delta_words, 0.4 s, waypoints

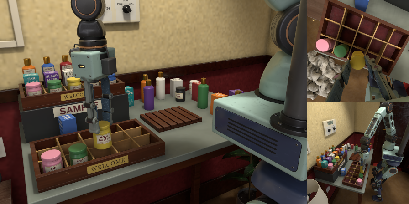R -141 262 608, 0 100 1, 43 -1 90, 44. Base. Camera 1192, -1 33 94, 100 2 0

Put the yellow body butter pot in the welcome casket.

R left 1 down 3 near 2 tipaway 0 close 4 B500500500
